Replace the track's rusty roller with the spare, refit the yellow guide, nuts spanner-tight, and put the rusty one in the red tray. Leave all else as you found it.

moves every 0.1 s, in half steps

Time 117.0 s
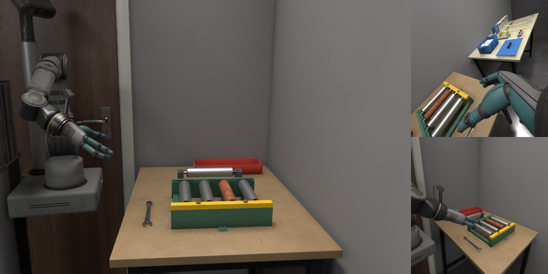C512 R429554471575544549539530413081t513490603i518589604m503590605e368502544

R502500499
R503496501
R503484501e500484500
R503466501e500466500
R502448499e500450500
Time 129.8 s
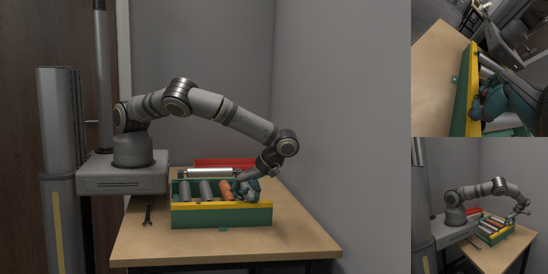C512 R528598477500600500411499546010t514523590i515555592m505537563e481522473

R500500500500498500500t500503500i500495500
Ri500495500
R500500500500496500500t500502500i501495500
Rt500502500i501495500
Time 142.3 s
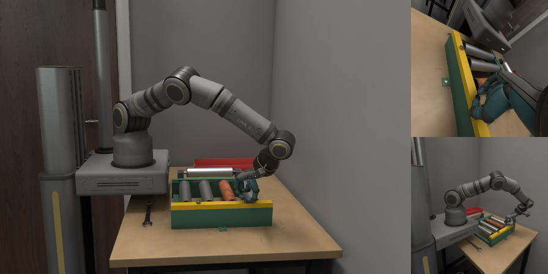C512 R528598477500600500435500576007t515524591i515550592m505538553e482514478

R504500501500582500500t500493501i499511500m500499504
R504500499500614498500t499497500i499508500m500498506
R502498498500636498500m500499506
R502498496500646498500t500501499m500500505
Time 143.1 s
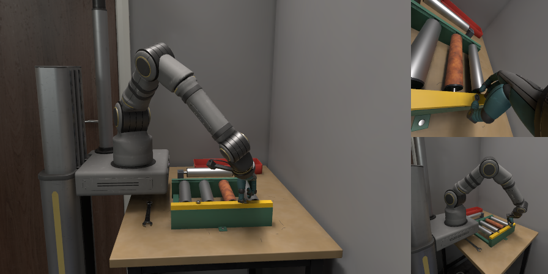C512 R529598477500600500566500576014t514520590i514558592m505536562e464498476

R499500494500650500500
R497502494500650500500
R493506495500646502500e414510459
R488504497499642504500e420542433
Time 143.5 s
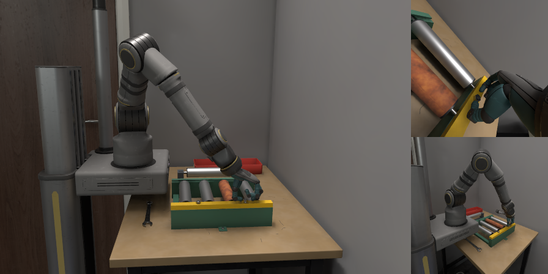C512 R529599476500600501600500504014t514520590i514558592m505536562e453492478

R493496495500640502500e454552436
R497490494498644500500e503546458
R501492496496646498500e553536482
R500496500496648499500e587534499
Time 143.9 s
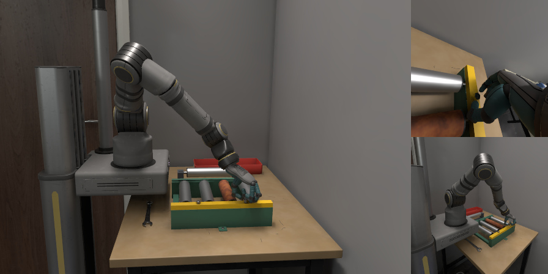C512 R528598476500600502573501431014t514520590i514558592m505536562e449500470

R500498500496648499500
R500498502498648502500e609544514
R500500502498650502500
R499500504498650502500
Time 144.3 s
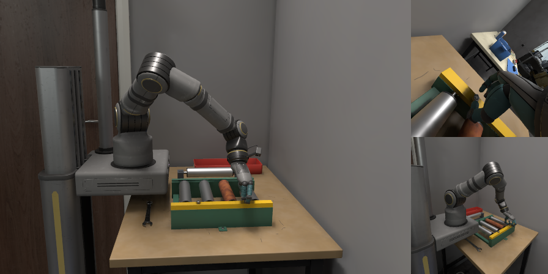C512 R527598476501600501499501400014t514520590i514558592m505536562e465506471

R499500504498650502500e585560517
R501500506498648502500
R501500504500648502500
R501500504500648502500
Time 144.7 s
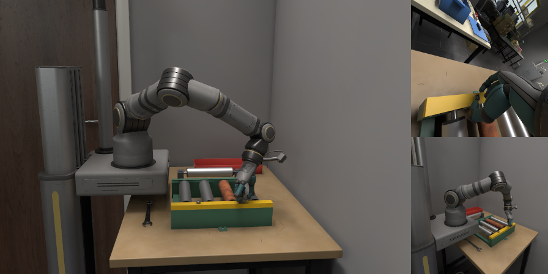C512 R527598476501600500426501433014t514520590i514558592m505536562e477515473

R501500504500648502500e531558498
R501500504500648502500
R502500502500648502500
R502500500500648500500
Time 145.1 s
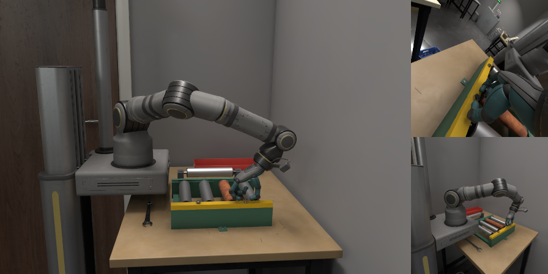C512 R528598477500600500400500509014t514520590i514558592m505536562e481523473

R502500500500650500500e465528461
R504500501500648500500
R504498499502616500500
R502498498502572500500
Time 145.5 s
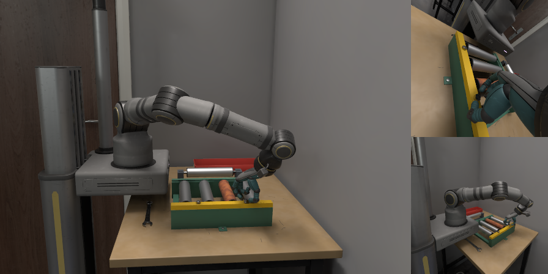C512 R528598477500600500433500574014t514520590i514558592m505536562e475527467

hold
hold
hold
hold
Rt500504500i500496500
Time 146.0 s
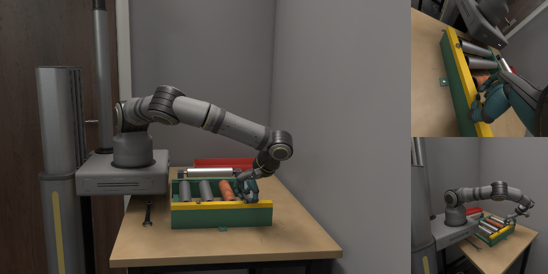C512 R528598477500600500439500579014t514520590i514558592m505536562e473526465

Rt500505500i501495500
R500500500500498500500i501495500
R500500500500496500500t500503500i501495500
Ri500495500
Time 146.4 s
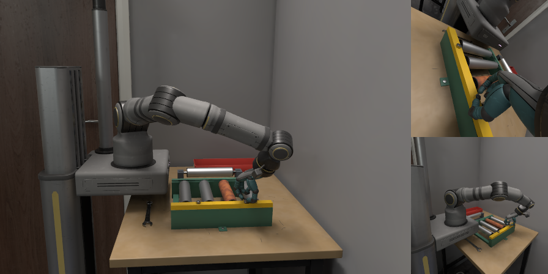C512 R528598477500600500438500579006t514525591i515552592m505536562e473526465

R500498502500496500500t500502500i500495500
R500498502500496500500t500502500i500495500
R500498500500494500500t500503500i500499500
Rt500499500i500499499
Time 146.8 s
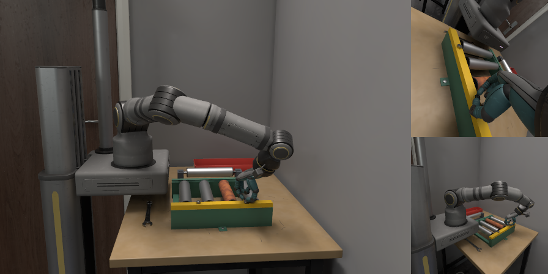C512 R528598477500600500436500577003t514527591i515549593m505536562e473526465

R502500500500492500500t500502498i501496497m500500499
R500500500500476500500i501495497m500500498
R500500500500450500500t501503499i501494498
R500500500500412500500t501504499m500500498
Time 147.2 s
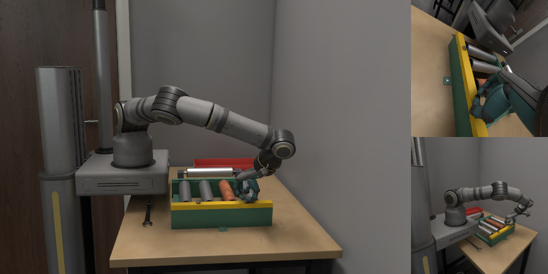C512 R528598477501600500425500566003t515527590i515548592m505537561e475527466

R498500500500378500500i501494497m500500498
R498500500500354500500t500505498i501494497
R498500500500344502500t500506497i501493496m500500498e521476527
R498500498498340502500t500507497
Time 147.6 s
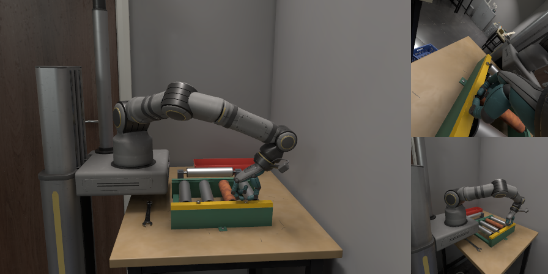C512 R527598477501600500400501506003t515526590i515548592m505537559e480524472

R500500498498340502500
R500500498498340500500t501509497i502492496m500500499
R500500498500340502500e457442493
R500500498500340502500t501510496i502490495m500500499
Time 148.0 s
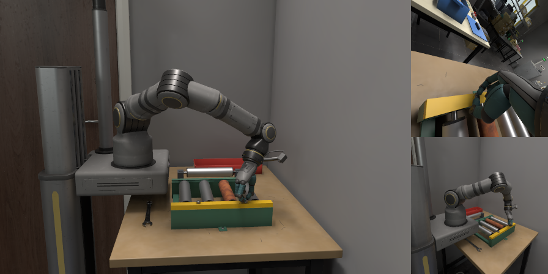C512 R527598476501600500440500420003t515526590i517547592m506537557e477516473

R500500498500340502500
R500502498500340500500t501511495i501489494m500500499e410440481
R500502498500340502500
R500502500500340502500t502513494i502488493m500501499e386454479
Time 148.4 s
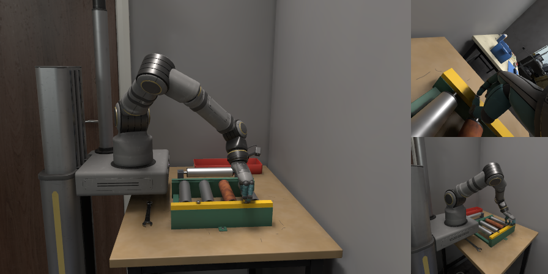C512 R528598476501600500513500401003t515526591i515547592m506537556e465507470

R500502500500340502500
R500502500500340500500t501514493i503487492m500500499e387472488
R498502500500344500500
R498504502500360500500t501515492i503486491m500500499
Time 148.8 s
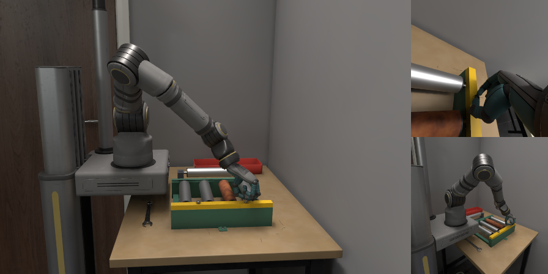C512 R529598476499600500590501456003t515526591i515548592m506537555e448501468

R496506501500378500500
R498504500500394498500t501516491i503485490m500500499
R502500498501388496500e583456577
R504498499501372496500t502515492i504482489m500500499
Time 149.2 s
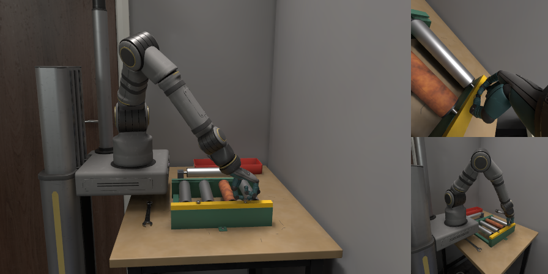C512 R528598476501600500598499518003t514527589i516549592m506537554e453491479

R502498500500354500500
R500500500499346504500t502517491m500501499
R498500500498342504500
R498502500498342504500
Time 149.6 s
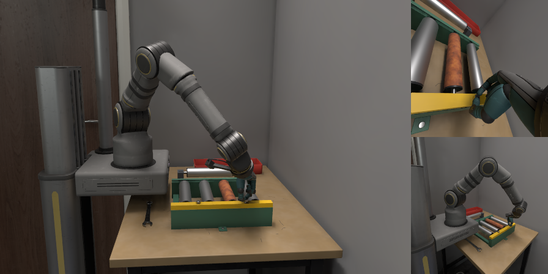C512 R529598477501600500551499586004t515527590i515548592m506538553e464497478

R498502500498342502500
R498502500500342502500
R498502498500342502500t502518490i504483488m500500499
R498502498500344502500t502517491i504485489
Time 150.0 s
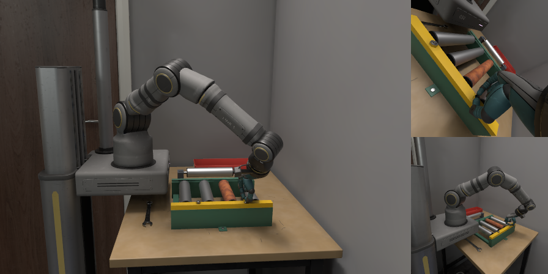C512 R528597477500600500467500594004t515527591i515548592m506538553e476508477

R500502498500378502500t501508497i502492496
R500502498500426500500t500499500i500500501m500500501
R502502498500470500500i500501500m500500501
R502502498500494500500t500498500i499502500
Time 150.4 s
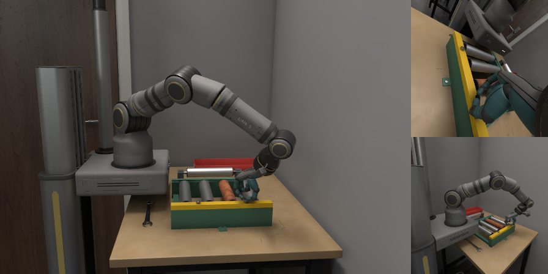C512 R528598477500600500431500572004t514526590i515548593m506538553e483513480

R504502501500518500500t500497500i499503499
R504500501500542500500t500495500i499504500
R502500500500576498500t500493501i499511499m500499504
R502498498500608498500t500496500i499509499m500499506
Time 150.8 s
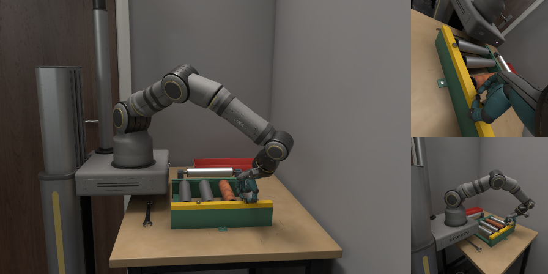C512 R528598477500600500450500587014t514520591i514556592m506537555e481513478

R502498498500632500500t500499500i500505499m500499506
R502498498500644500500i500501500m500500505
R502498498500650500500
R502498496500650500500m500500502
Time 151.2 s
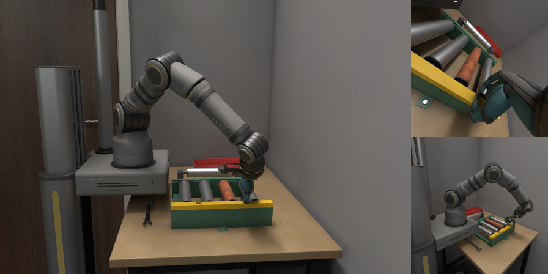C512 R529598477500600499526500597015t514520591i514559592m506537561e470504476

R501498496502650500500
R501500496502650498500
R499500496500646498500
R499500494500642500500
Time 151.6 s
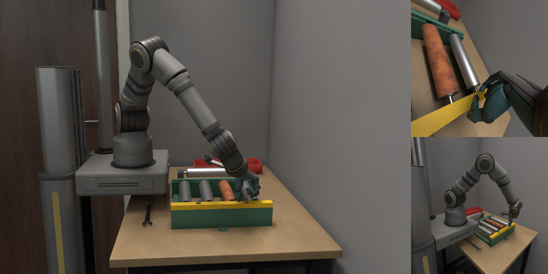C512 R529597476501600500588499547015t514520591i514559592m506537562e459494479

R493506495500632502500
R490506497499616504500m500500501e410536430
R490502497499604504500e416560415
R497492496500604502500e450562431
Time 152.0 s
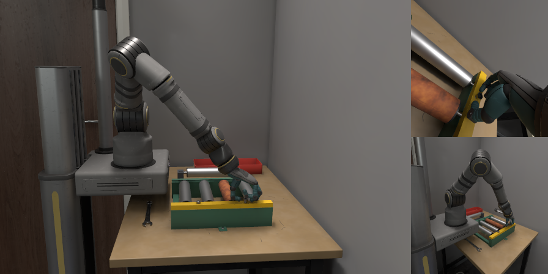C512 R528599476499600501599501484015t514520591i514559592m506537563e447496473

R501490494498618498500e498550455
R502494496498632498500e545538477
R500496498496642499500
R500498500496648499500e606532507
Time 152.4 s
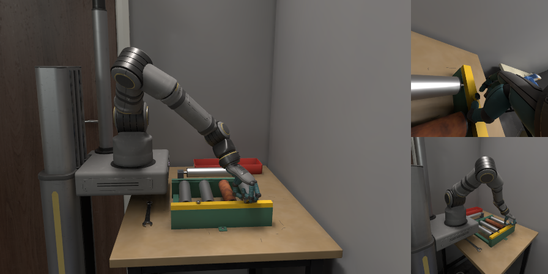C512 R528598476500600502571501430015t514520591i514559592m506537563e450503467

R500498500496648501500
R498500502498650502500e609548518
R498500504498650502500
R497500506498650502500e590558519
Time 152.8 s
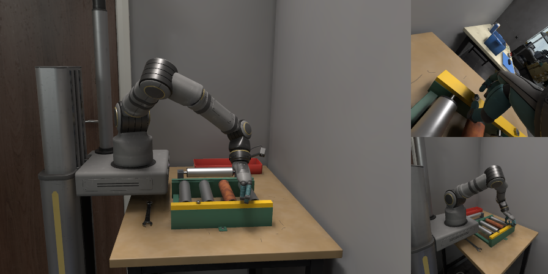C512 R527598475501600501497501400015t514520591i514559592m506537563e467509469

R499500506498648502500
R501500504500648502500
R501500504500648502500
R501500504500648502500e542542515
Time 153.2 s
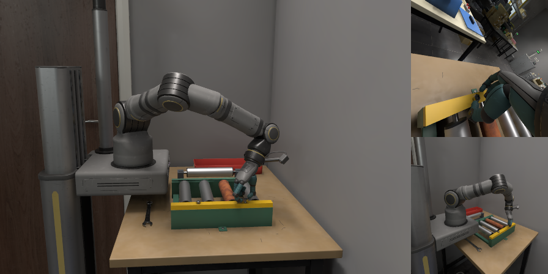C512 R527598476501600500418501443015t514520591i514559592m506537563e478518472

R501500504500648502500
R504498502500648502500
R504498502500650500500
R504500501500650500500e476532467
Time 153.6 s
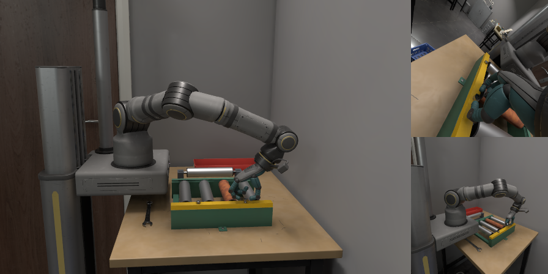C512 R528598477500600500402501521015t514520591i514559592m506537563e481524472

R504500501500650500500
R502500498502632500500
R502498498502590502500
hold
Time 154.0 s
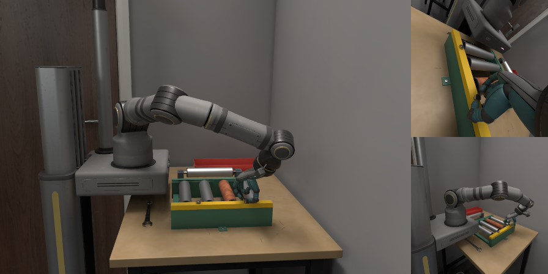C512 R528598477500600500436500577015t514520591i514559592m506537563e474526466

hold
R500500500500504500500
hold
hold
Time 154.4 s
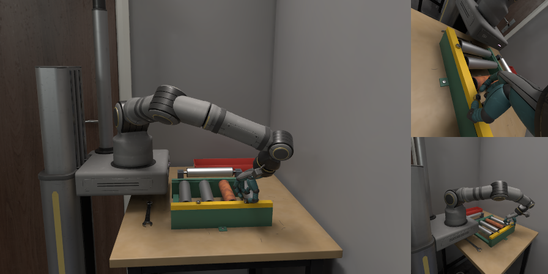C512 R528598477500600500439500579015t514520591i514559592m506537563e473526465

R500498500500496500500t500502500i500498500
R500498502500492500500t500505500i500495500
hold
R500500500500492500500i500495500
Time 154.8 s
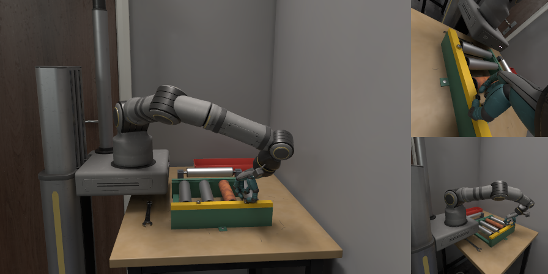C512 R528598477500600500437500577009t514524591i515554592m506537563e474526466

R500500500i500495500
R500500500500496500500t500501500i500495500
R500500500500496500500t500502500i501495500
R500500500500496500500t500503500i500495500
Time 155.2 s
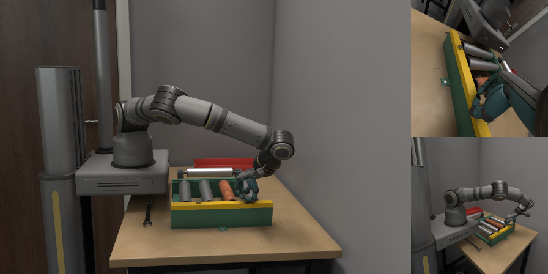C512 R528598477500600500435500576004t514526591i515549592m506537563e474526466

R502500500500494500500t500503500i500495500
R502500500500492500500t501502499i501497498m500500499
R500500500500474500500t501508495i502491493m500500497
R500500500500450500500t502514491i504485489
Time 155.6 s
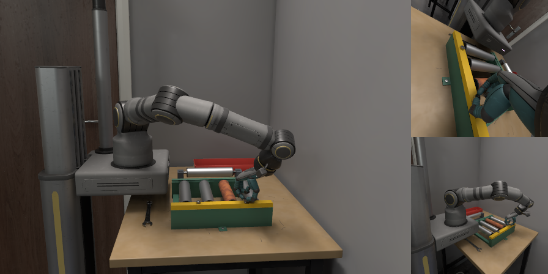C512 R528598477500600500429500570003t515527590i515548592m506537561e475526466

R498500500500412500500t502516491i504484489m500500497
R498500500500380500500t502517491i504483489m500500497
R498500500500356500500
R498500498500346500500m500500497e515472524
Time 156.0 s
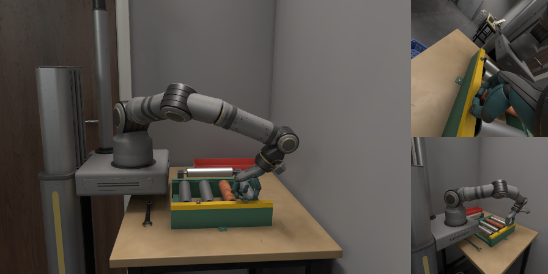C512 R528598477500600500403500524003t515527591i515548592m506537558e480525471

R498500498500342500500t501518490i504483488
R498500498500342500500
R498500498500340502500m500500498e470446500
R498500498500340502500
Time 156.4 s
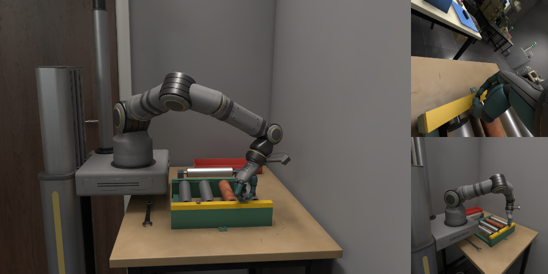C512 R527598476501600500426501433003t515527591i515548592m506537555e479518473

R500500498500340502500
R500500498500342500500m500501498e424438482
R500500498500342500500
R500500498500342500500e396446479
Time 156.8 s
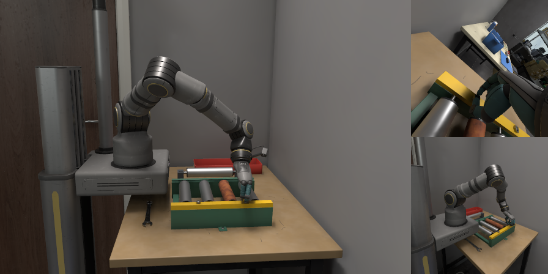C512 R528598476501600500504500400003t515527591i515548592m506538553e469508471

R500500498500342500500
R500500498500340502500e381462483
R500500500500340502500
R498500500500344500500
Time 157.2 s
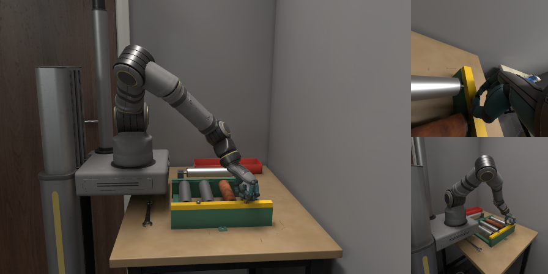C512 R528598476499600500579501439003t515527591i515548592m506538553e451501468

R498502500500362500500
R498504500500380498500
R500502500500396498500
R502500498501392496500e579456575
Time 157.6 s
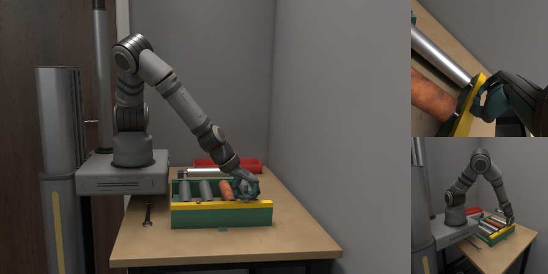C512 R528598476499600500600501502003t515528590i515549592m506538553e449493476

R504496499501376496500
R502498498502358500500
R500498500500348502500
R498500500499344504500
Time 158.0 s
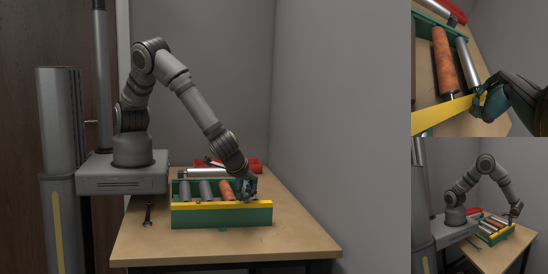C512 R529597477502600500570499571003t515527591i515547592m506538553e461494479

R498500500498342504500
R498500500498342504500
R498500500498342502500
R498502500500342502500
